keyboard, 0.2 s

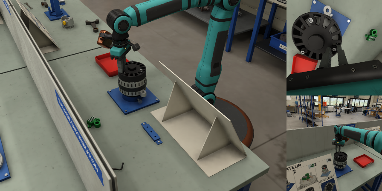R -100 708 1115, 1 100 0, -37 0 -93, 18. Base. Camera 894, 0 61 79, 100 1 0

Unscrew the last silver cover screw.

> s1 q17 x18
